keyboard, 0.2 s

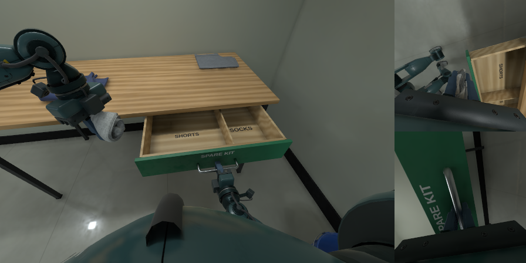R 86 544 330, -14 24 96, 3 97 -24, 12. L -252 296 283, 13 99 -5, 36 0 93, 15. Base. Head -9 46. Camera 1240, 0 72 70, 100 0 0

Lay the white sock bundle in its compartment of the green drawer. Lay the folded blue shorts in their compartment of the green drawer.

R> d1 s9 x12 L> x7
